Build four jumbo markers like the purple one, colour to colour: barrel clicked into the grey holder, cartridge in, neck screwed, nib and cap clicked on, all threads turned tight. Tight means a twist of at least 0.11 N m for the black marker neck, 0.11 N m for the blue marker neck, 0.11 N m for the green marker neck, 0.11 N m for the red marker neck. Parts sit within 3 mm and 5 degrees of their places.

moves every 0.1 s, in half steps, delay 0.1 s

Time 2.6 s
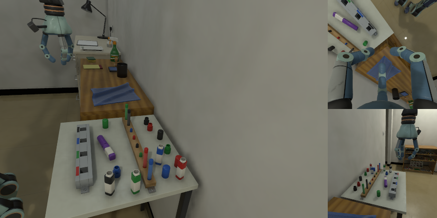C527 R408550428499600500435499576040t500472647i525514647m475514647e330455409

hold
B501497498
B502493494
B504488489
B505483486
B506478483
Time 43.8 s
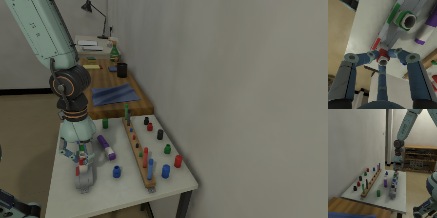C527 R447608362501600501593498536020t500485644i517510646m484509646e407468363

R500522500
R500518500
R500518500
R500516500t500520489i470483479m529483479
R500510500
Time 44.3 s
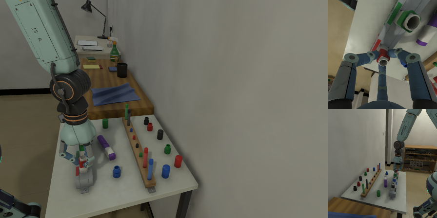C527 R447610362502600501593498536020t500485644i517510646m484509645e409469363

R500506500
R500502500
R500498500
hold
hold
R500498500
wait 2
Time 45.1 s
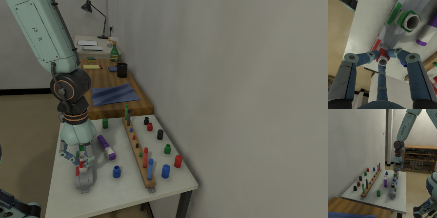C527 R447610362501600501593499536020t500484645i517509646m484508646e408469363

Rt500511494i484491491m516492491
Rt500501500i499500500m501500500
R500496500t500498500i502501500m498501500
R500492500t500496500i503502500m497502500
R500482500t500494500i504502500m496503500
R500468503t500493501i504503500m496504500
R503448517500504500500i502502500
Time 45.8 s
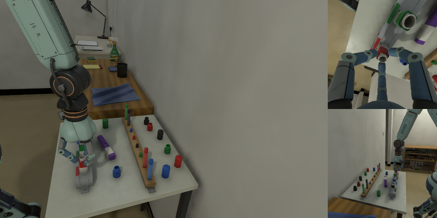C527 R447607363501600501593499536030t500478645i521511646m479511646e406468363

R509434537501508501500
R521444570501508501500
R530466601500508500500
R534484615500510500500
R534492618501510501500
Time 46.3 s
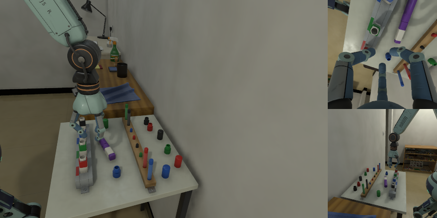C527 R453594380501600500596499529036t500474646i523513646m477513646e398463368

R534496618501510501500
R535496617501510499500
R535496619501510499500
R535496617501510501500
R534496615501510501500
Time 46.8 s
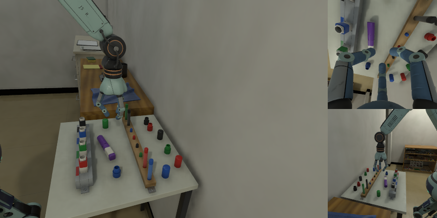C527 R462592413501600500598500520036t500474646i523513646m477513646e404470382

R532500614503510500500
R529508603503508500500
R526518583501508499500
R517526555501506499500
R508528527
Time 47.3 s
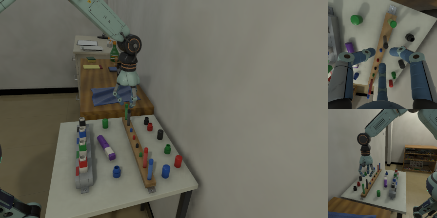C527 R470595440500600500599500511036t500474646i523513646m477513646e412482396

R502516507
hold
hold
R501514496
R500528494
